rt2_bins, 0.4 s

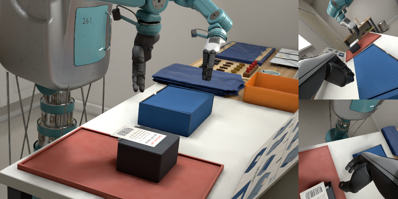R 438 -250 971, 26 -47 -84, -39 75 -54, 40, tips 15 19 124, 21 74 125, 4 74 125. L 530 71 940, 6 -25 -97, -21 94 -26, 0, tips 14 -39 124, 21 -48 125, 5 -49 125. Base. Camera 863 -1189 1281, -36 87 -32, 91 41 9

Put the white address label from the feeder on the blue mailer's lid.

0 126 84 125 118 122 222 148 128 128 128 128 128 128 128 128 128 128 128 128 128 128 128 255 128 128 128 128 128 128 128 128 128 128 128 128
